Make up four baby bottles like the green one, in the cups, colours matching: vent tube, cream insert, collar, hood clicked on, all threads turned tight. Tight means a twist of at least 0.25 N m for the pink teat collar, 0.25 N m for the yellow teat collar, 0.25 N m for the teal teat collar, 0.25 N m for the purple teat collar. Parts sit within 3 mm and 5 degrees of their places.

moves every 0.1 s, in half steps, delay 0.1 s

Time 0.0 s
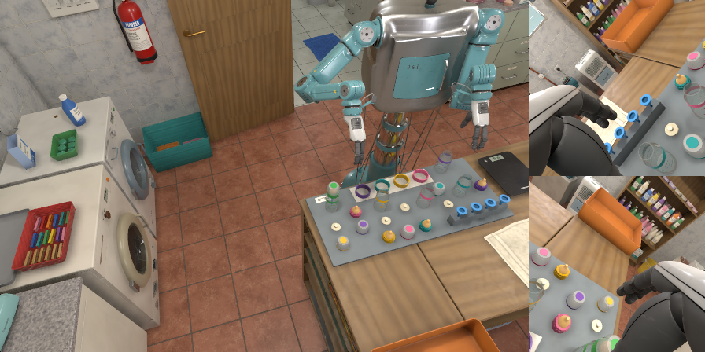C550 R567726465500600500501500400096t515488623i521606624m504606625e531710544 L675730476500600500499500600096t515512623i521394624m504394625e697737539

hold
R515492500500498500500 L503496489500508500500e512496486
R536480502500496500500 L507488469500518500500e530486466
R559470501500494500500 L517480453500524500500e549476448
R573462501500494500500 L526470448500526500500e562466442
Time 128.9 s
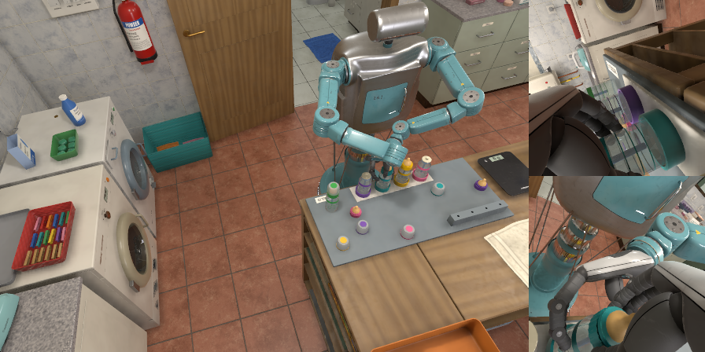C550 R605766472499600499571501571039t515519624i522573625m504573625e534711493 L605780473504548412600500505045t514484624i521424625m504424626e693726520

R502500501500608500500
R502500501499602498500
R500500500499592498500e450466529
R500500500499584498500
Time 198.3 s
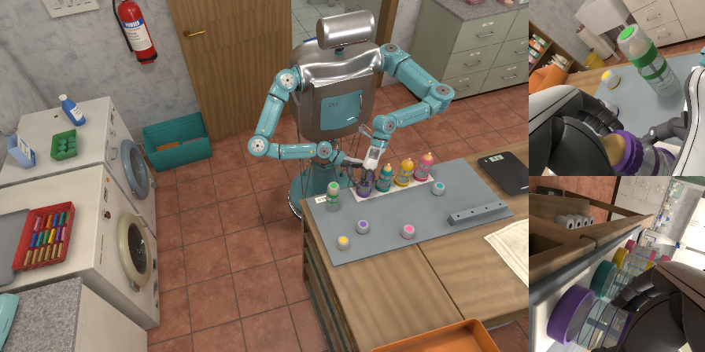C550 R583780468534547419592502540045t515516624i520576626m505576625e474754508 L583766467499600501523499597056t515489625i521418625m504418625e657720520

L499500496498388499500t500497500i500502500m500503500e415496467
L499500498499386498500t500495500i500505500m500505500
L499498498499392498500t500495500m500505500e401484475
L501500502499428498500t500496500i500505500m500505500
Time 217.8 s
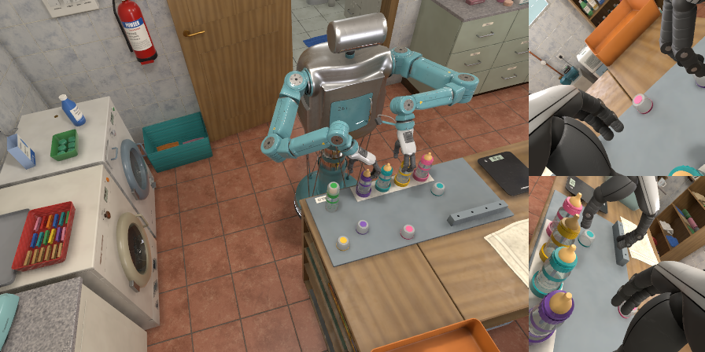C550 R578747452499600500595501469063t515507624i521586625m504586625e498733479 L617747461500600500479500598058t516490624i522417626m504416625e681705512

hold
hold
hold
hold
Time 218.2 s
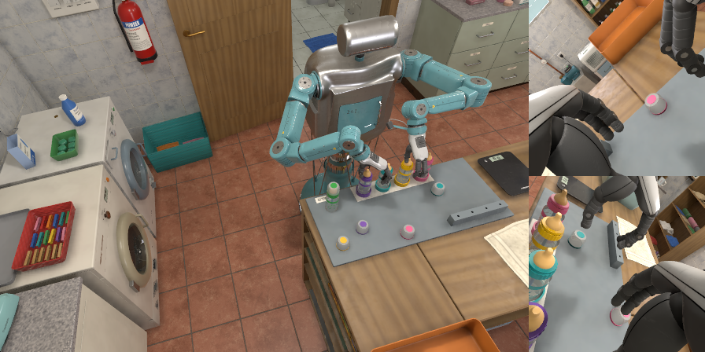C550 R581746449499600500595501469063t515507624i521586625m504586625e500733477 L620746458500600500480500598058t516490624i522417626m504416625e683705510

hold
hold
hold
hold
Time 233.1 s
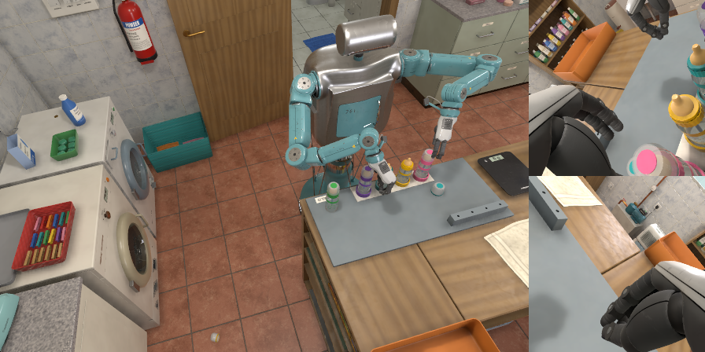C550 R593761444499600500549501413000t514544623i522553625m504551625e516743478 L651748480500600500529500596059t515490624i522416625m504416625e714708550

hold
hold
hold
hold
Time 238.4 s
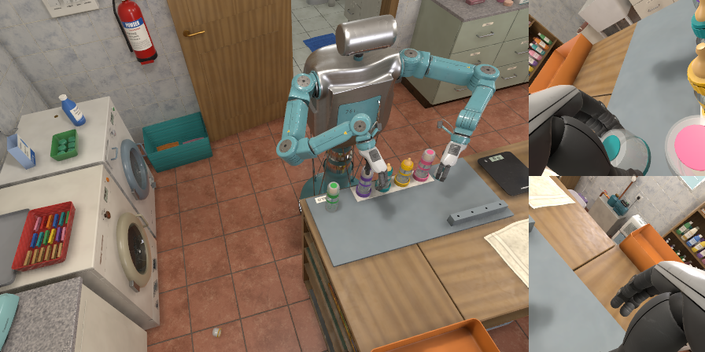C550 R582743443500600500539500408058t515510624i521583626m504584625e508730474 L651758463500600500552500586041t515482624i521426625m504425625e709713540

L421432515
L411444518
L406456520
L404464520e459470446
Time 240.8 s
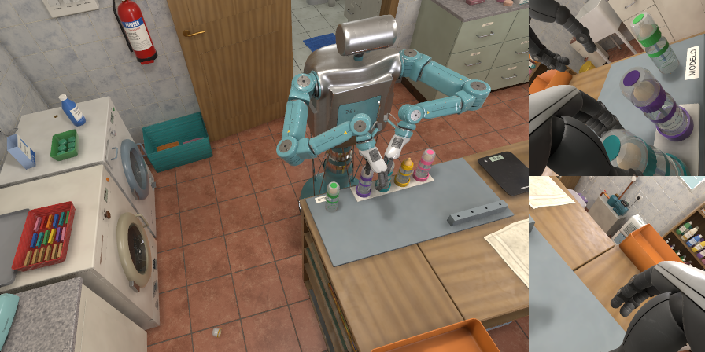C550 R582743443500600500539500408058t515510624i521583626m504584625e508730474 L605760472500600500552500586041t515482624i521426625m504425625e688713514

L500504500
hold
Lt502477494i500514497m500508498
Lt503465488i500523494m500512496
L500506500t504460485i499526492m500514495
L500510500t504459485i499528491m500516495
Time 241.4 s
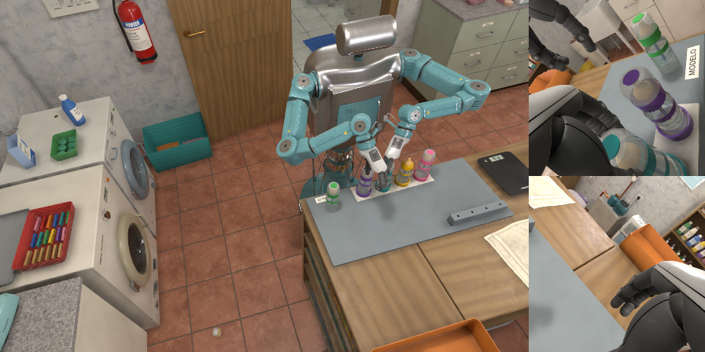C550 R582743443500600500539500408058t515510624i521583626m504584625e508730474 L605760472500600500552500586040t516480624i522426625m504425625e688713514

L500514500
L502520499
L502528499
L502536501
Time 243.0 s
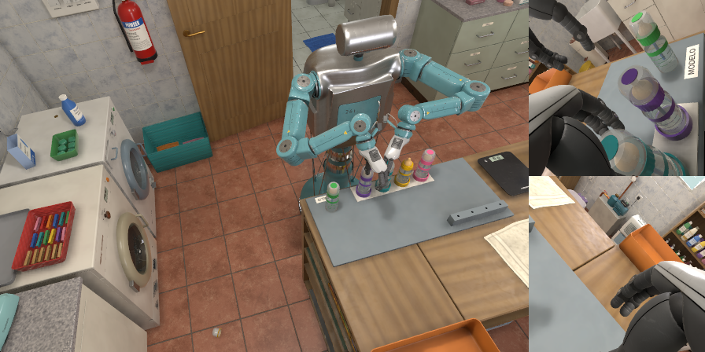C550 R582743443500600500539500408058t515510624i521583626m504584625e508730474 L605760473500600500552500586058t515490624i522418625m504417625e689714514

L501462498t500503500i499495500e502470499
L508446491503500503500m500496500
L518442482507498508500
L531446472510494518500
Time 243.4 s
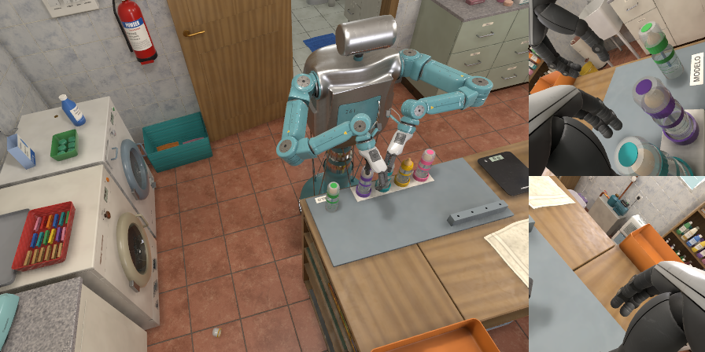C550 R582743443500600500539500408058t515510624i521583626m504584625e508730474 L608749470495600503551500586066t515493624i521413625m504413625e690708515

L541454463514490525500
L544466460517488530500
R501500502 L540478461518488532500
R508496506500502500500 L538486466516488533500
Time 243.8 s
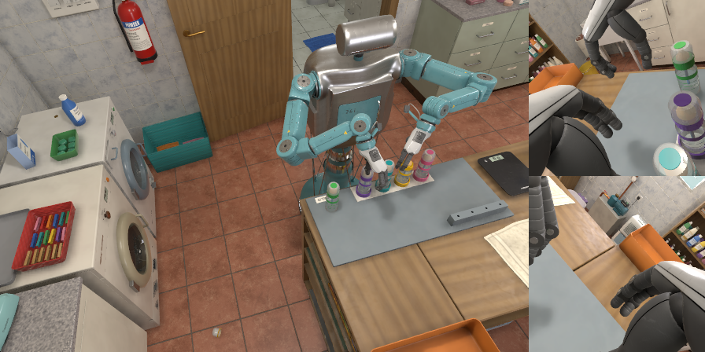C550 R582743443500600500539500408058t515510624i521583626m504584625e508730474 L616742462472595514543500590066t515493624i521413625m504413625e696710521

R518490511500504500500 L535488471514488533500
R529490521500504500500e526482490 L534490473514488533500
R540494530500506500500e528472488 L532492474514488533500
R551496537500508500500e540462486 L530494474514490533500
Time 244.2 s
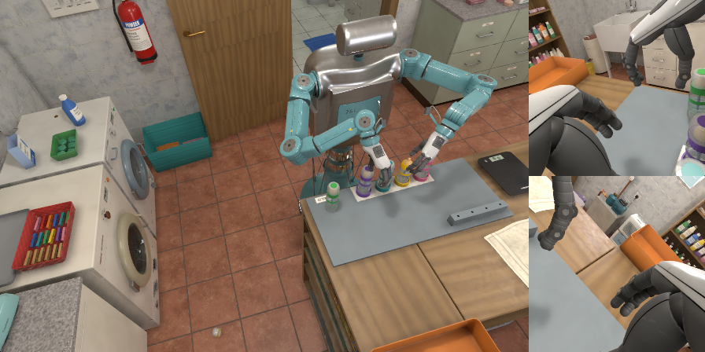C550 R587741447500600500536500407058t515510624i521583626m504584625e513726472 L621740457451585519536500593066t515493624i521413625m504413625e700715525

R559496543500510500500e550456485 L528494475512490534500
R564498546500514500500e559450487 L527494477513488536500
R564500546500518500500e566448491 L527494479513488536500
R564500548502518499500e570448496 L527494479510488534500
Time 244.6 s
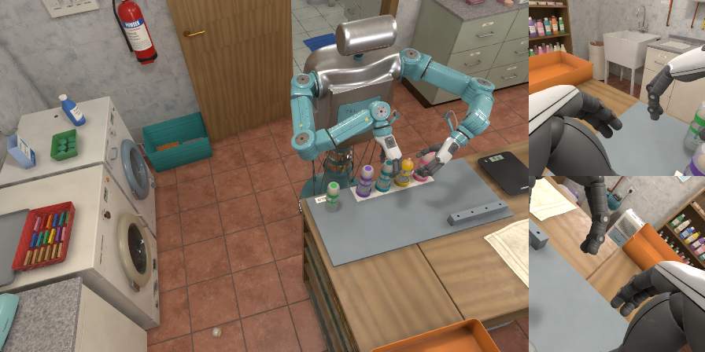C550 R602741458500600500524500403058t515510624i521583626m504584625e525716469 L627737452427565521528500596066t515493624i521413625m504413625e701722528

R564500548502518499500e576448502 L527494477508488535500
R566502547500518500500e578448508 L529494477508488535500
R566502545500518500500e582448515 L529494477508488535500
R564504546500516500500e575450519 L528494475508488535500
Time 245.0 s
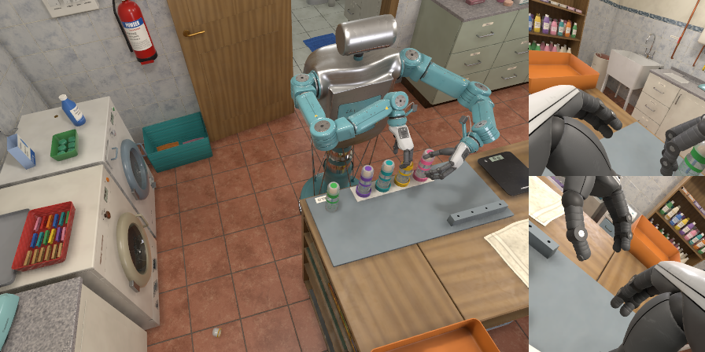C550 R616741469499600500511500401058t515510624i521583626m504584625e542705471 L633735447411542517519500598066t515493624i521413625m504413625e701728530

R559504543499512498500e568452524 L529492472507488538500
R551506537499508498500e556456525 L533490471505488538500
R543508531500506500500e547470524 L536490468505488536500
R530512522e532482517 L539488463505490532500
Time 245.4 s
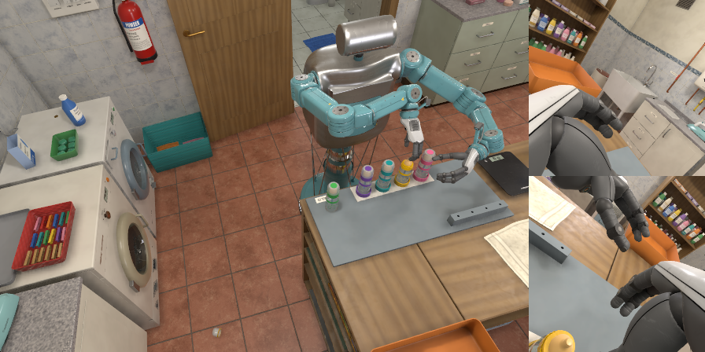C550 R626743476500600499505499400058t515510624i521583626m504584625e555696477 L639732441402519511511500599066t515493624i521413625m504413625e698735530

R519518513e520492511 L540486461505490530500
R507522504e505500503 L534488467502492522500
R501522502 L526492476501494516500
R498514501 L513494488
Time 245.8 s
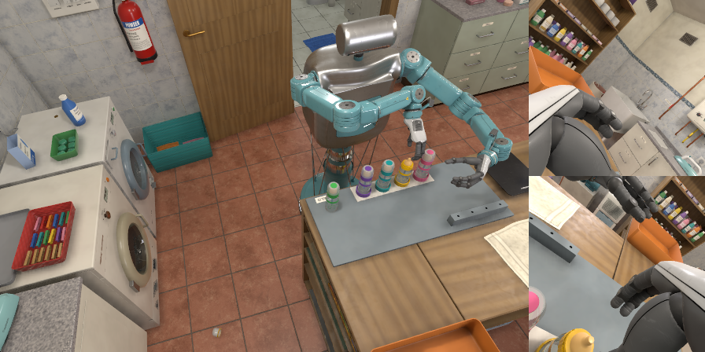C550 R628747477500600500505500400058t515510624i521583626m504584625e558695478 L646729434400501506506500600066t515493624i521413625m504413625e694738527

L503498495
L499500498500500500500
L500500500
R500504500
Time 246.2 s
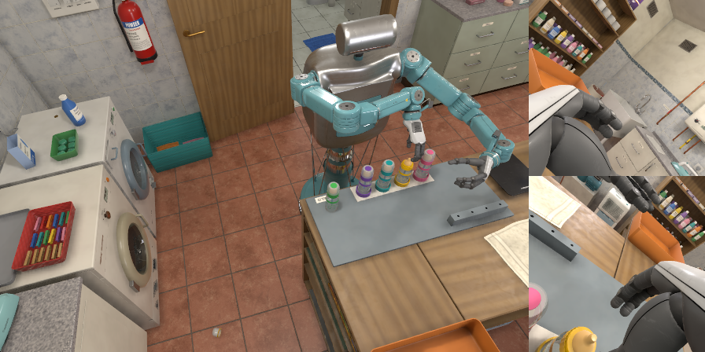C550 R628747477500600500505500400058t515510624i521583626m504584625e558696478 L647728433400500505505500600066t515493624i521413625m504413625e693738526

R502522499
R502544499
R501562502
R501570502e505550496
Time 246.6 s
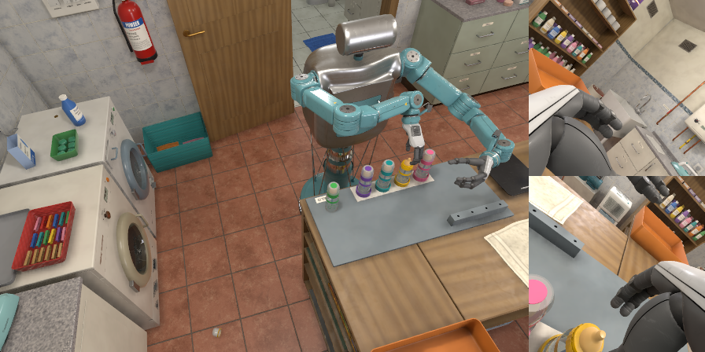C550 R628758477500600500505500400058t515510624i521583626m504584625e559701477 L647728433400500505505500600066t515493624i521413625m504413625e693738526

R500562500e501556496
R500548500
R500524500
R500508500
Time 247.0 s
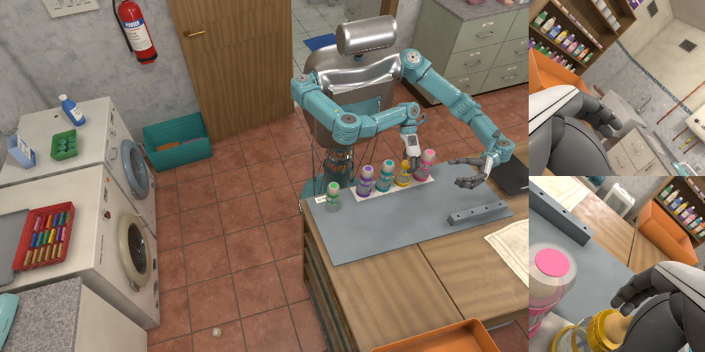C550 R628766478500600500505500400058t515510624i521583626m504584625e559709477 L647728433400500505505500600066t515493624i521413625m504413625e693738526

hold
Rt500503500i500498500m500497500
Rt500506500i500495500m500495500
Rm500495500
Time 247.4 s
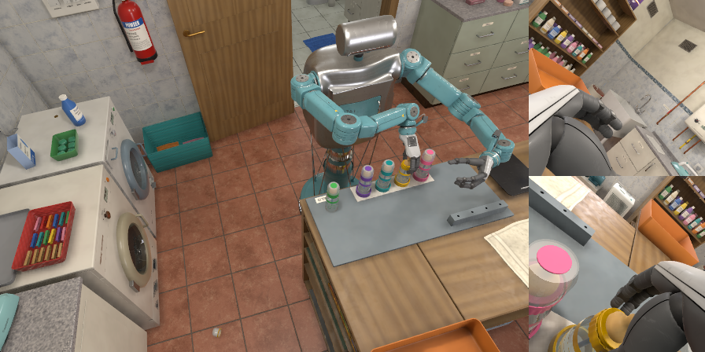C550 R628766477500600500505500400053t515513624i521581626m504581625e559709477 L647728433400500505505500600066t515493624i521413625m504413625e693738526

Rt500505500i500495500m500495500
Rt500504500i500495500m500495500
Rt500504500i500495500m500495500
Ri500494500m500495500
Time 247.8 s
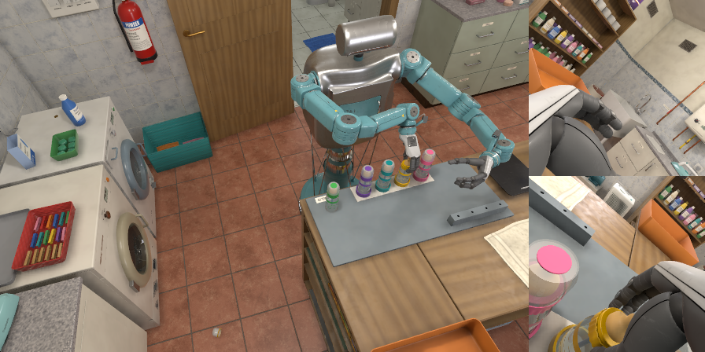C550 R628766477500600500505500400043t515518624i521575626m504575625e559709477 L647728433400500505505500600066t515493624i521413625m504413625e693738526

Rt500499500i500494500m499500500
Rt500507499i500496499m500498499
Rt501516497i500492498m500496499
R500498500t502523495i500488497m501493498
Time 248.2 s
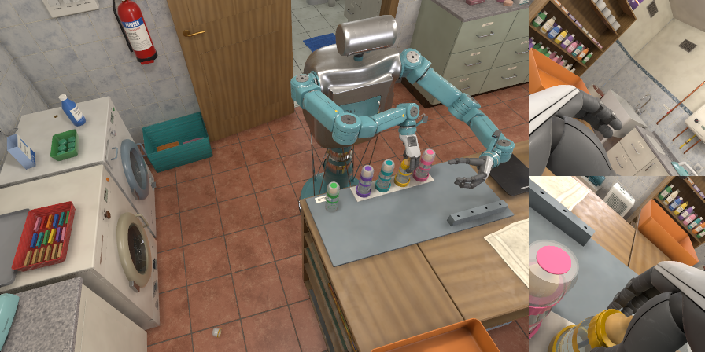C550 R628766477500600500505500400040t515519624i521573625m504574625e559709477 L647728433400500505505500600066t515493624i521413625m504413625e693738526

R500480500
R500460500t501521495i499486497m500492498
R498442494
R495432485
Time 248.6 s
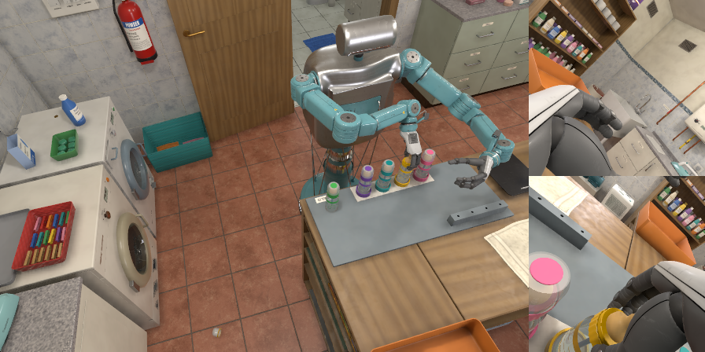C550 R628759477500600500505500400039t515520624i521573625m504574625e558705477 L647728433400500505505500600066t515493624i521413625m504413625e693738526

R491444476501502496500
R486464469502502491500
R486478469501500483500
R486484469501502475500
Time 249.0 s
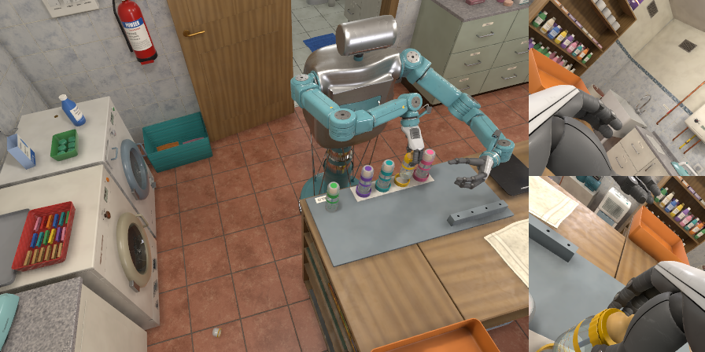C550 R626750471507600500504500400039t515520624i521573625m504574625e552702474 L647728433400500505505500600066t515493624i521413625m504413625e693738526

R485486469500502466500e431508479
R483486465499502463500
R481486466499502463500
R481486466501504462500
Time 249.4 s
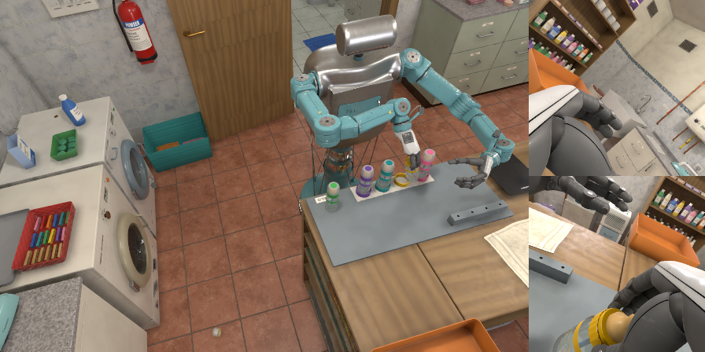C550 R623746463536593500502500400039t515520624i521573625m504574625e537705470 L647728433400500505505500600066t515493624i521413625m504413625e693738526

R480486466502504464500
R480486468500502465500
R478486469499502463500
R479486471499502463500
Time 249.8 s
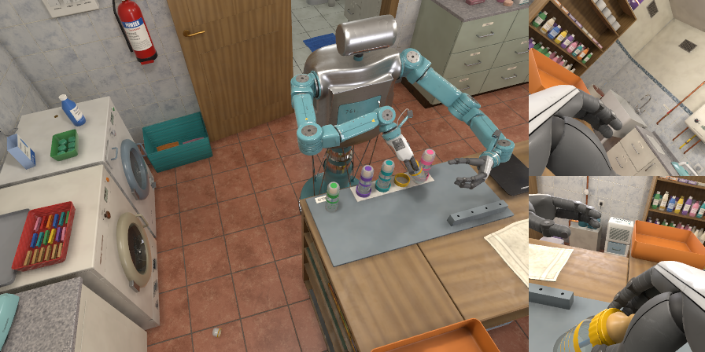C550 R620742456560580500500500400039t515520624i521573625m504574625e521713469 L647728433400500505505500600066t515493624i521413625m504413625e693738526

R479486471499502463500e432530510
R477484471499502463500t503521496
R477484471499502463500
R475486472499502463500
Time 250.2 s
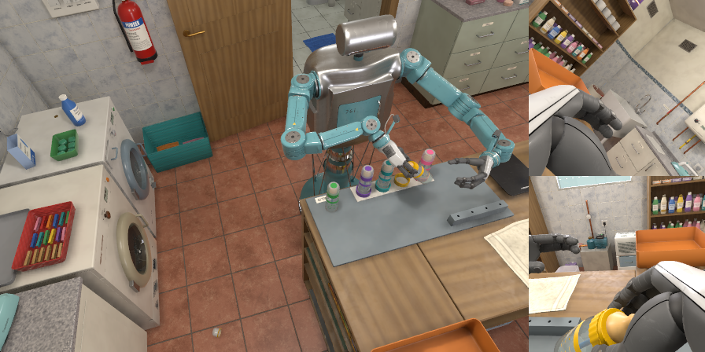C550 R616739451577564499499500400039t516519624i521573625m504573625e507720472 L647728433400500505505500600066t515493624i521413625m504413625e693738526

R475486472499504463500
R477484473499504463500
R477484473499502461500
R477486473499502461500e464540527
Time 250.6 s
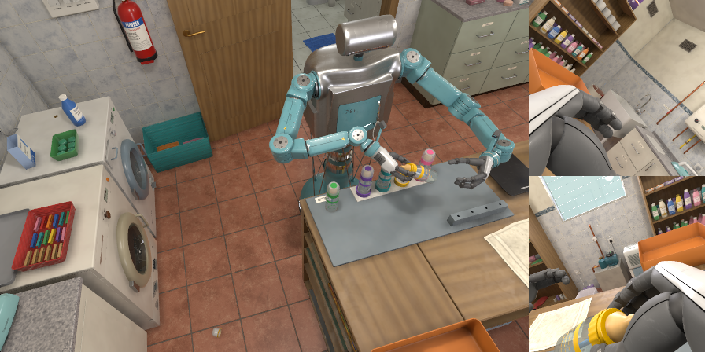C550 R611734444593536497497500400038t516519624i521573625m504573625e498729477 L647728433400500505505500600066t515493624i521413625m504413625e693738526

R477486473497502463500
R479486473497502463500
R480488475498502465500
R481488479499502469500
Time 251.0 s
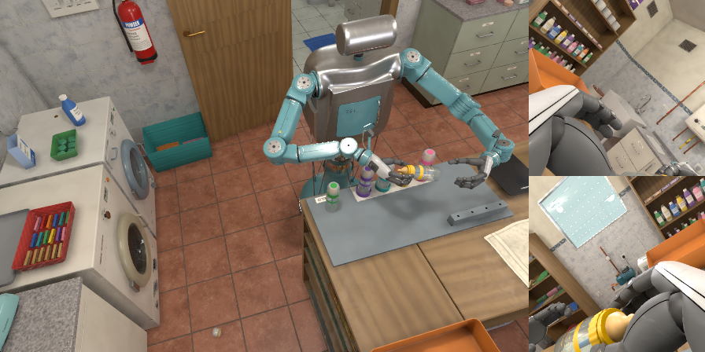C550 R608730439599514496496500400038t516519624i521573625m504573625e493739483 L647728433400500505505500600066t515493624i521413625m504413625e693738526

R487492483499502475500t501521495e504552526
R492494488499502482500e509546522
R496498493
hold
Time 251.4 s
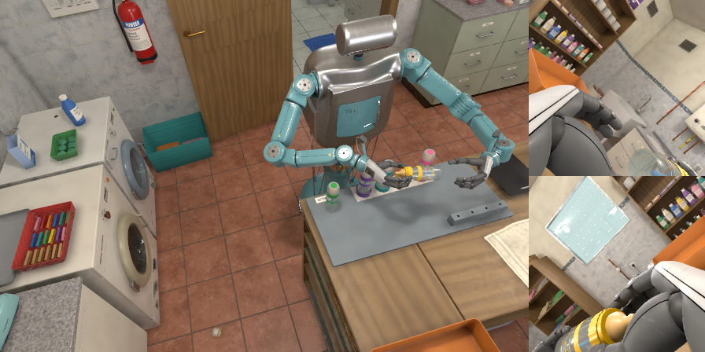C550 R606729436600500495495500400038t516519624i521573625m504573625e494747487 L647728433400500505505500600066t515493624i521413625m504413625e693738526

hold
hold
L485502500m500501500
L470504503501500502500
L457506504
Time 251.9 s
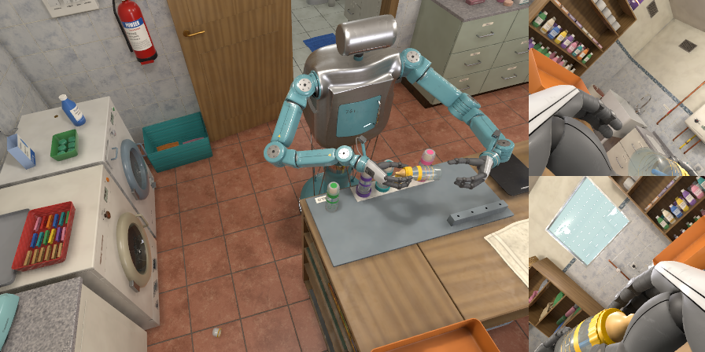C550 R606729436600500495495500400038t516520624i521573625m504573625e494747487 L645729433400500505505500600066t515494624i521413625m504413625e693739527

L455506503501500502500
L461502503
L470502503
R500498500499500498500 L473500502
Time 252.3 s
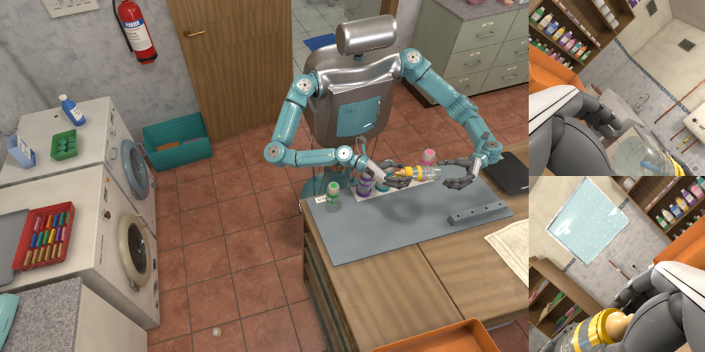C550 R606729436600500495495500400038t516520624i521573625m504573625e494747487 L636729434400499505505500600066t515494624i521413625m504413625e692741527

L475500501
L486500502
hold
hold
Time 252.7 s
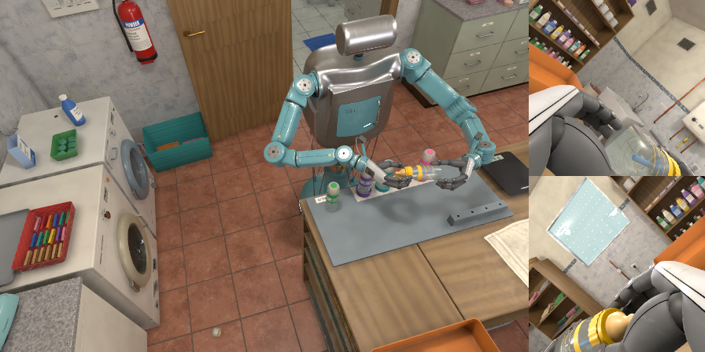C550 R605728436600500495495500400038t516520624i521573625m504573625e494747487 L632729434400499505505500600066t515494624i521413625m504413625e691742527

Lt500496500i500503500m500503500
Lt500494500i500505500m500505500
Lt500494500i500505500m500505500
Lt500495500i500505500m500505500
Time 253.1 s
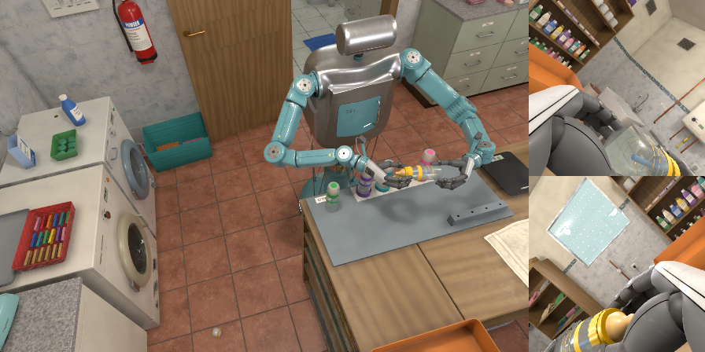C550 R606728436600500495495500400038t516520624i521573625m504573625e494747487 L632729434400499505505500600057t515489624i521417625m504418625e691742527

Lt500495500i500505500m500505500
Rt500521495m501492498 Li500505500m500505500
Lt500496500i500505500m500505500
Lt500501500i500501500m500505500
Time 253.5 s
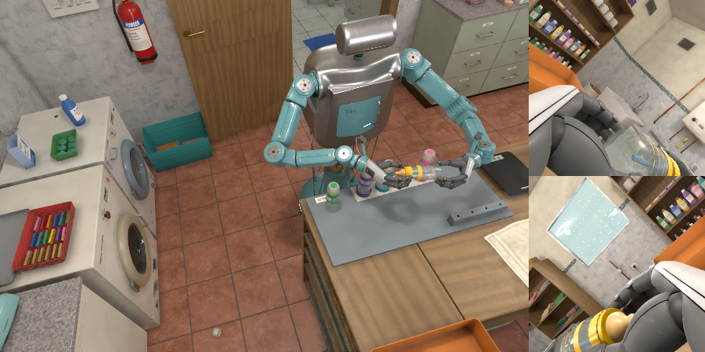C550 R606728436600500495495500400038t515520624i521573625m504573625e494747487 L632729434400499505505500600048t515485624i521422625m504423625e691742527

Lt499500500m500501500
Lt500492499i500505499m500502499
Lt501482498i500511499m500504499
Lt502478496i500514498m500506498
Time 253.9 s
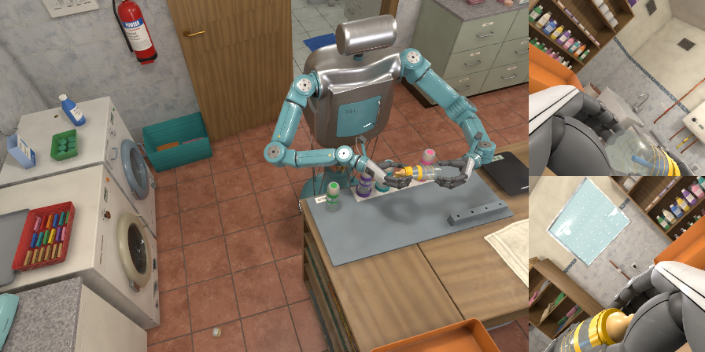C550 R606728436600500495495500400038t515520624i521573625m504574625e494747487 L632729434400499505505500600045t515484624i521423625m504424625e691742527

Lm500507498
Lt502479496i499516497m500509498
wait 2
R498500501t501511498i500493499m500496499
Rt499500500i500499500m500499500
R498500499t500499500i500501500m500501500
Rt500499500i500502500m500502500
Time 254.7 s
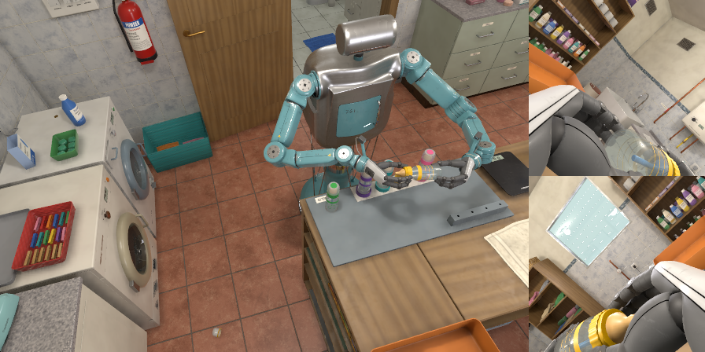C550 R605728436600500495495500400042t514517624i521573626m504574625e494747487 L632729434400499506506500600044t515483624i521424626m504425625e691742527

Rt500499500i500502500m500503500
R498500501t500498500i500503500m500503500
R486500502t501492500i500508500m500508500
R471500502i500509500
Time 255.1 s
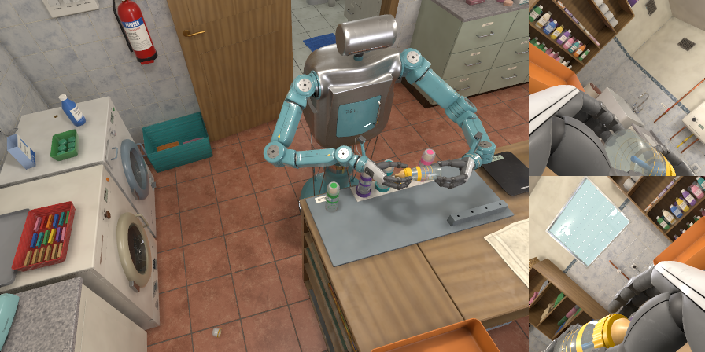C550 R604728436600500494494500400049t514515624i521578626m504579625e492747488 L632730434400499505505500600044t515483624i521424626m503425625e691742527

R459500504
R451500504e460498527 L500498500
R447500503 L502496501498500494500
R447500503 L506492505498500488500e520474503
